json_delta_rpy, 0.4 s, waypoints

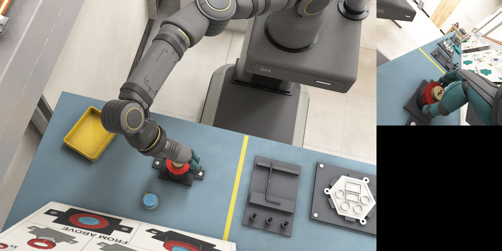R 514 -200 47, 0 0 -100, 8 100 0, 52, tips 16 7 105, 19 72 105, 4 71 105. Base. Camera 815 -124 929, -41 -8 -91, -24 97 2

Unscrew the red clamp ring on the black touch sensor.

{"arm": {"position": {"x": -0.5, "y": -1.5, "z": -0.2}, "rotation": {"roll": -0.1, "pitch": 0.0, "yaw": -46.1}, "grip": 0.85, "thumb": {"thumb_x": -1.7, "thumb_y": -9.0, "thumb_z": -0.4}, "index": {"index_x": -1.2, "index_y": 9.6, "index_z": 0.0}, "middle": {"middle_x": 0.0, "middle_y": 9.6, "middle_z": 0.0}}}
